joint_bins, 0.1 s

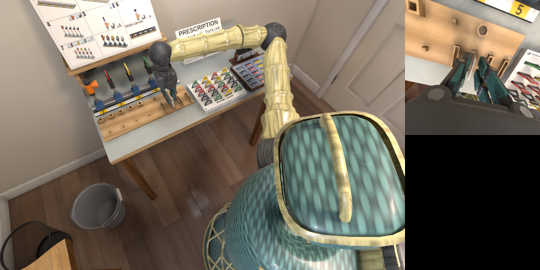R joints 143 79 50 121 104 96 -94, 555 -449 60, 0 0 -100, -72 -70 0, 19. Torso joints 406. Base. Camera 232 148 817, 14 -49 -86, -97 -26 -1

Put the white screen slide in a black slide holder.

128 128 128 128 128 128 129 43 128 128 128 128
